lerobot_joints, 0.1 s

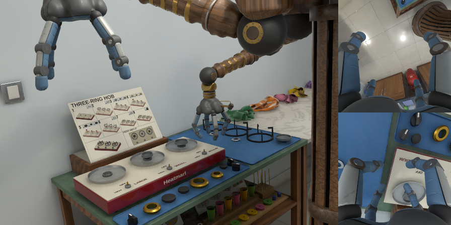R joints 67 78 -114 128 65 -79 28, 486 -270 133, 1 0 -100, 78 63 1, 90, tips 0 -55 179, 55 0 179, 0 55 179, -55 0 179. L joints -6 113 72 115 -118 -96 -25, 359 624 581, 0 0 -100, 0 -100 0, 195, tips 0 110 179, 110 0 179, 0 -110 179, -110 0 179. Torso joints 444. Base. Camera -171 1145 661, 51 -82 -25, -86 -51 -10
{"right_j1.pos": 66.8, "right_j2.pos": 78.2, "right_j3.pos": -114.5, "right_j4.pos": 128.5, "right_j5.pos": 64.6, "right_j6.pos": -78.6, "right_j7.pos": 27.6, "right_grip.pos": 46, "right_thumb_x.pos": 0.0, "right_thumb_y.pos": -54.6, "right_thumb_z.pos": 178.9, "right_index_x.pos": 54.8, "right_index_y.pos": 0.4, "right_index_z.pos": 179.0, "right_middle_x.pos": 0.0, "right_middle_y.pos": 54.7, "right_middle_z.pos": 179.2, "right_ring_x.pos": -54.6, "right_ring_y.pos": 0.4, "right_ring_z.pos": 179.0, "left_j1.pos": -5.8, "left_j2.pos": 112.5, "left_j3.pos": 71.7, "left_j4.pos": 115.5, "left_j5.pos": -118.0, "left_j6.pos": -95.8, "left_j7.pos": -24.8, "left_grip.pos": 100, "left_thumb_x.pos": 0.0, "left_thumb_y.pos": 109.7, "left_thumb_z.pos": 178.9, "left_index_x.pos": 109.8, "left_index_y.pos": 0.0, "left_index_z.pos": 178.8, "left_middle_x.pos": 0.0, "left_middle_y.pos": -109.8, "left_middle_z.pos": 178.8, "left_ring_x.pos": -109.8, "left_ring_y.pos": 0.0, "left_ring_z.pos": 178.8, "t1.pos": 443.9, "forward.pos": 0.0, "left.pos": 0.0, "turn_left.pos": 0.0}

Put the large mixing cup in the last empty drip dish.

{"right_j1.pos": 73.8, "right_j2.pos": 80.2, "right_j3.pos": -118.0, "right_j4.pos": 131.8, "right_j5.pos": 63.3, "right_j6.pos": -76.6, "right_j7.pos": 24.6, "right_grip.pos": 46, "right_thumb_x.pos": 0.0, "right_thumb_y.pos": -53.9, "right_thumb_z.pos": 178.8, "right_index_x.pos": 54.9, "right_index_y.pos": 0.4, "right_index_z.pos": 178.9, "right_middle_x.pos": 0.0, "right_middle_y.pos": 54.8, "right_middle_z.pos": 179.1, "right_ring_x.pos": -54.7, "right_ring_y.pos": 0.4, "right_ring_z.pos": 178.9, "left_j1.pos": -5.9, "left_j2.pos": 112.5, "left_j3.pos": 71.7, "left_j4.pos": 115.5, "left_j5.pos": -118.0, "left_j6.pos": -95.7, "left_j7.pos": -24.8, "left_grip.pos": 100, "left_thumb_x.pos": 0.0, "left_thumb_y.pos": 109.7, "left_thumb_z.pos": 178.9, "left_index_x.pos": 109.8, "left_index_y.pos": 0.0, "left_index_z.pos": 178.8, "left_middle_x.pos": 0.0, "left_middle_y.pos": -109.8, "left_middle_z.pos": 178.8, "left_ring_x.pos": -109.8, "left_ring_y.pos": 0.0, "left_ring_z.pos": 178.8, "t1.pos": 444.1, "forward.pos": 0.0, "left.pos": 0.1, "turn_left.pos": 0.0}
